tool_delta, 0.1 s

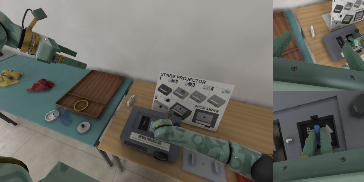R 136 581 294, 16 86 48, 95 0 -31, 9. L -229 213 393, 60 65 46, 61 -1 -79, 110. Base. Camera 671, 0 70 71, 100 0 0

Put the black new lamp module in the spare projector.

R498500503500500500491 L500500500 B500500500
